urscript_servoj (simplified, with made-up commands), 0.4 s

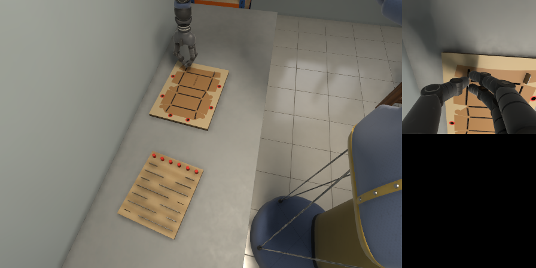R joints 91 56 -118 70 -60 15 -68, 814 -630 66, 2 12 -99, -100 9 -1, 0, tips 0 -11 176, 15 9 177, -15 9 178. Torso joints 816. Base. Camera 495 257 904, 14 -48 -86, -97 -22 -4
servoj([1.5831, 0.9827, -2.0652, 1.2249, -1.0557, 0.2700, -1.1852])
rq_move(255)
set_thumb([0.000, -0.011, 0.176])
set_index([0.015, 0.009, 0.177])
set_middle([-0.015, 0.009, 0.178])
set_torso([0.816])
set_base([0.000, 0.000, 0.0000])

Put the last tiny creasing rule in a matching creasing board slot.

servoj([1.5707, 0.9765, -2.0637, 1.2158, -1.0467, 0.2703, -1.1856])
set_thumb([0.000, -0.003, 0.172])
set_index([0.015, 0.003, 0.175])
set_middle([-0.015, 0.002, 0.176])
set_base([0.000, 0.000, -0.0002])
